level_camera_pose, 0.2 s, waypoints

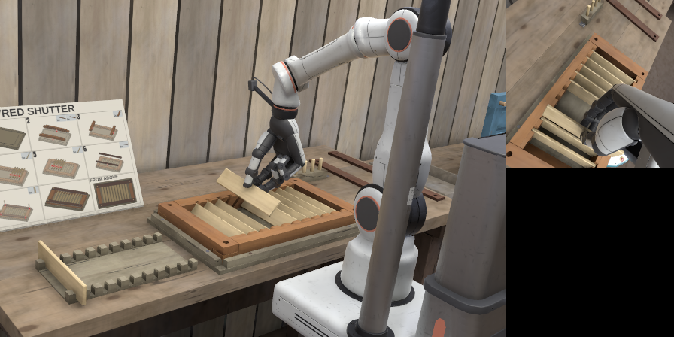R 66 590 1573, -50 79 -34, 61 61 51, 4, tips 22 53 176, 34 78 178, 9 79 177, -14 60 80, -31 59 72. Base. Camera 725, 4 33 94, 99 -11 0
R516648643450579466561561551004t500500500i500500500m500500500r500500500l500500500 B500500500

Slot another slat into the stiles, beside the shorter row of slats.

R525652651448578465561563549000t501510498i499495499m499496499l501500500
